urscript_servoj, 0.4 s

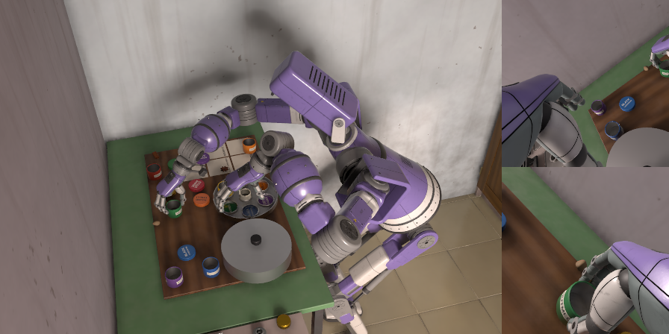R joints 113 34 -81 83 63 -60 32, 661 -100 45, 0 0 -100, 94 35 0, 45, tips 15 14 124, 24 75 125, 6 75 125, -10 40 63. L joints 151 55 -76 122 89 -98 66, 452 168 296, 0 0 -100, -100 0 0, 96, tips 15 12 123, 21 -106 124, 4 -106 125, -13 -107 122. Torso joints 327. Base. Camera 572 1262 1396, -10 -74 -67, -98 18 -5
servoj([1.9789, 0.6001, -1.4074, 1.4513, 1.0967, -1.0534, 0.5621]) # right
rq_move(135) # right
set_thumb([0.015, 0.014, 0.124]) # right
set_index([0.024, 0.075, 0.125]) # right
set_middle([0.006, 0.075, 0.125]) # right
set_ring([-0.010, 0.040, 0.063]) # right
servoj([2.6351, 0.9604, -1.3272, 2.1254, 1.5524, -1.7139, 1.1524]) # left
rq_move(0) # left
set_thumb([0.015, 0.012, 0.123]) # left
set_index([0.021, -0.106, 0.124]) # left
set_middle([0.004, -0.106, 0.125]) # left
set_ring([-0.013, -0.107, 0.122]) # left
set_torso([0.327])
set_base([0.000, 0.000, 0.0000])

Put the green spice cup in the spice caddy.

servoj([2.0280, 0.6311, -1.3894, 1.5389, 1.1230, -1.1310, 0.5999]) # right
rq_move(174) # right
set_thumb([0.016, 0.034, 0.121]) # right
set_index([0.023, 0.066, 0.124]) # right
set_middle([0.006, 0.064, 0.122]) # right
set_ring([-0.010, 0.040, 0.059]) # right
